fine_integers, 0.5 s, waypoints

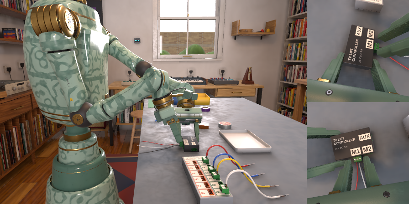R 462 -242 39, 37 0 -93, 1 -100 0, 22. L 502 -202 16, 1 -71 -70, -100 -1 0, 52. Camera 412 -907 308, -5 98 -21, 100 5 -1
46202,-24220,3885,-30826,-222,-5973,2230,50161,-20244,1564,17693,-17493,7383,5164

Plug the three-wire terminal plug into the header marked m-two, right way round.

46151,-24222,1960,-30840,-81,-5954,2230,50297,-20236,1455,17695,-17491,7378,3948
